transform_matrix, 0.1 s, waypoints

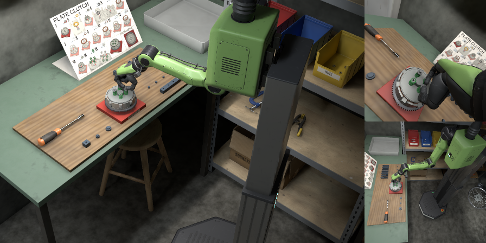R 542 -195 967, 0 0 -100, 99 -12 0, 2, tips 21 33 106, 19 57 108, 7 44 70, -10 41 62. Base. Camera -223 1238 2317, 24 -68 -69, -93 -37 4
matrix: 0.117 0.993 0.000 0.542 0.993 -0.117 0.001 -0.195 0.001 0.000 -1.000 0.967; gripper: 0.002; thumb: 0.021 0.033 0.106; index: 0.019 0.057 0.108; middle: 0.007 0.044 0.070; ring: -0.010 0.041 0.062
base: 0.000 0.000 0.000

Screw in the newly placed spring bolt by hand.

matrix: 0.118 0.993 0.002 0.543 0.993 -0.118 -0.002 -0.197 -0.002 0.003 -1.000 0.967; thumb: 0.011 0.034 0.106; index: 0.028 0.056 0.108; middle: 0.007 0.044 0.069
